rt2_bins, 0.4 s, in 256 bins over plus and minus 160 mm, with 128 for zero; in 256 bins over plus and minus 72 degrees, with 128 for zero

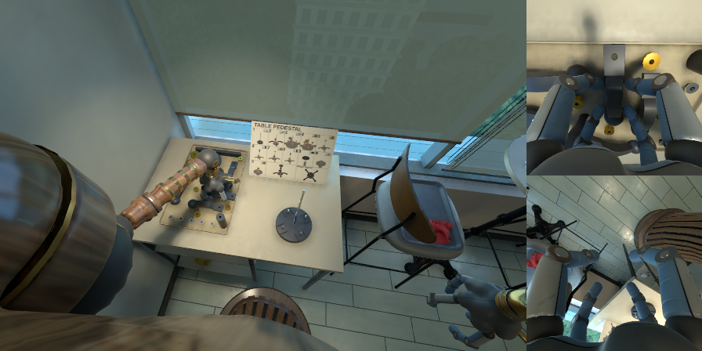R 304 -500 1133, 0 0 -100, 0 100 0, 80, tips 0 -50 179, 50 0 179, 0 50 179, -50 0 179. L 553 413 898, -1 3 -100, -58 -81 -2, 59, tips 0 40 179, 40 0 179, 0 -39 179, -40 0 179. Base. Camera 101 21 1902, 52 17 -84, 31 -95 0

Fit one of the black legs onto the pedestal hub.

0 128 128 128 128 128 128 151 128 128 128 128 128 128 128 128 128 128 128 128 128 128 127 128 128 128 187 128 123 128 124 128 128 128 132 128 132 128 128 128 128 128
